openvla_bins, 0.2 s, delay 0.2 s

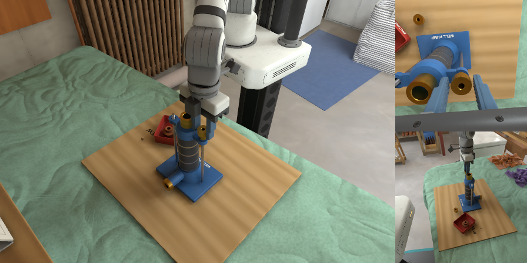R 14 -4 713, 0 70 71, 72 50 -49, 35. Camera 1538, 0 -70 -71

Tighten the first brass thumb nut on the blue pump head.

128 128 128 128 139 139 1
